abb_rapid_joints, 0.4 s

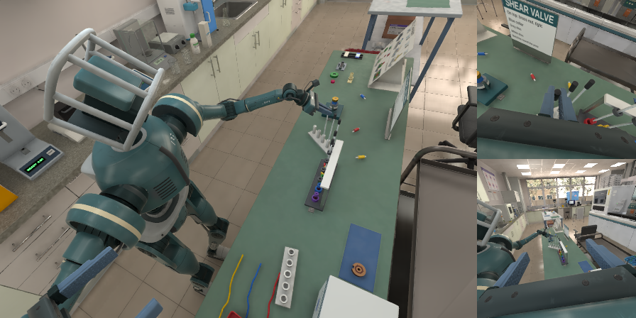R joints -16 83 69 103 -25 76 -40, 308 -332 602, 38 92 -10, 92 -36 15, 110. L joints 19 53 5 82 -127 49 -4, 589 565 210, 85 10 -51, 12 -99 0, 10. Torso joints 478. Base. Camera 512 -354 924, -27 60 -75, 95 28 -12
T_ROB_R: MoveAbsJ [-15.5,82.9,68.9,103.5,-24.8,75.7,-39.6], vmax, fine, tool0;
T_ROB_R: g_MoveTo 110.0;
T_ROB_L: MoveAbsJ [19.1,53.0,5.3,81.9,-126.7,49.0,-4.4], vmax, fine, tool0;
T_ROB_L: g_MoveTo 9.9;
Set_torso [478.1];
Set_base [0.0,0.0,0.0];

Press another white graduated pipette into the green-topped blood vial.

T_ROB_L: MoveAbsJ [22.8,55.6,4.8,83.4,-125.8,53.5,-2.5], vmax, fine, tool0;
T_ROB_L: g_MoveTo 0.3;
Set_base [-0.1,-0.1,0.0];
